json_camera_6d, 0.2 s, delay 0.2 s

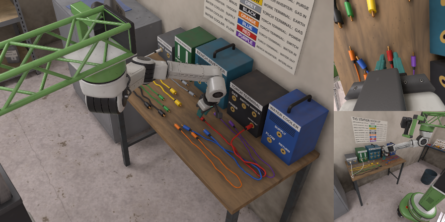R 169 11 1768, -20 49 85, 81 -41 42, 24. Base. Camera 2085, -2 -73 -68
{"arm": {"position": [0.169, 0.011, 1.768], "rotation": [-0.555, -0.771, 0.313, 0.809, -0.411, 0.421], "gripper": 0.024}, "base": [0.000, 0.000, 0.000]}

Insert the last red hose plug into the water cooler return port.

{"arm": {"position": [0.170, 0.030, 1.785], "rotation": [-0.552, -0.772, 0.314, 0.811, -0.411, 0.416], "gripper": 0.024}, "base": [0.000, 0.000, 0.000]}
